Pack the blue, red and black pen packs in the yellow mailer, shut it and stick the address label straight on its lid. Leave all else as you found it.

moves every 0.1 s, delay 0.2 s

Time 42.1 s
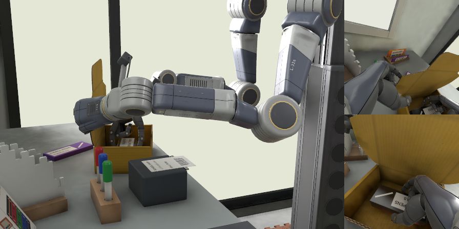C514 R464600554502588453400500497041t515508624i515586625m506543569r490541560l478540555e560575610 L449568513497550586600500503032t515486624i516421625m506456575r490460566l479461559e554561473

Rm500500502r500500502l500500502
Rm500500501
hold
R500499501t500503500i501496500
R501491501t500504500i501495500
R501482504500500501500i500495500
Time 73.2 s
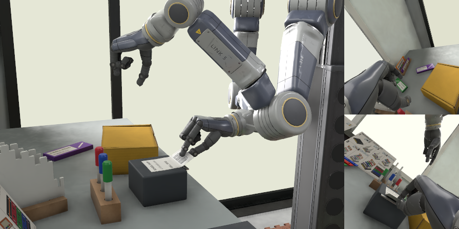C514 R506588501435571473434430473000t515540624i516553626m506544569r490540561l479540555e558575601 L472539503483593532588529461032t515485624i515421625m506456574r490460566l478461560e555557467

R502501500r499501499
Ri501494498r499501499
hold
hold
R500496500e504500499
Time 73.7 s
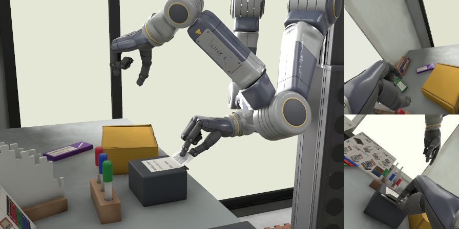C514 R507588501435571473434430473000t514541624i516553626m506544566r490541560l479540554e558575601 L472539503483593532588529461032t515485624i515421625m506456574r490460566l478461560e555557467

R498490500
R497487499
R496485498 L501500501
R496481498501500499500
R496477499502500496500
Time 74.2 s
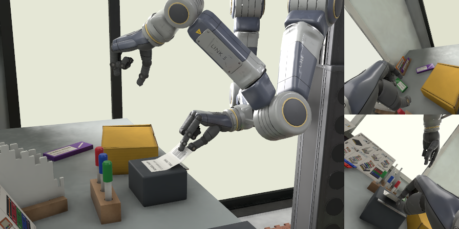C514 R505583500435571473434430473000t514541624i516553626m506544566r490541559l479540554e559574601 L472539503483593532588529461032t515485624i515421625m506456574r490460566l478461560e555557467

R496473500503500493500
R497468501504500491500
R498468501504500490500
R498471502503501491500
R492478510501502495500
